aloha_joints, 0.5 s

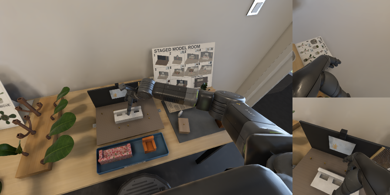R joints 55 28 -75 89 45 -55 73, 502 -18 76, -18 42 -89, 98 0 -19, 71, tips 15 -11 123, 15 105 124, 6 44 74, -10 41 66, -22 39 59. L joints -26 12 74 128 103 -51 44, 249 485 377, 81 -57 13, -57 -82 -3, 96, tips 15 12 123, 21 -106 124, 4 -106 125, -13 -107 122, -28 -104 102. Torso joints 371. Base. Head -14 50. Camera 65 -18 664, 62 -16 -77, -25 -97 0
[-0.459, 0.202, 1.288, 2.241, 1.805, -0.893, 0.761, 1.00, 0.015, 0.012, 0.123, 0.021, -0.106, 0.124, 0.004, -0.106, 0.125, -0.013, -0.107, 0.122, -0.028, -0.104, 0.102, 0.957, 0.493, -1.304, 1.556, 0.794, -0.957, 1.270, 0.74, 0.015, -0.011, 0.123, 0.015, 0.105, 0.124, 0.006, 0.044, 0.074, -0.010, 0.041, 0.066, -0.022, 0.039, 0.059, 0.371, 0.000, 0.000, 0.000, -0.250, 0.879]

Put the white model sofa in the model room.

[-0.459, 0.202, 1.287, 2.241, 1.805, -0.893, 0.761, 1.00, 0.015, 0.012, 0.123, 0.021, -0.106, 0.124, 0.004, -0.106, 0.125, -0.013, -0.107, 0.122, -0.028, -0.104, 0.102, 0.778, 0.567, -1.280, 1.775, 0.231, -0.873, 1.488, 0.57, 0.015, -0.003, 0.125, 0.015, 0.093, 0.125, 0.006, 0.044, 0.074, -0.010, 0.040, 0.065, -0.021, 0.039, 0.060, 0.371, 0.000, 0.000, 0.000, -0.249, 0.879]
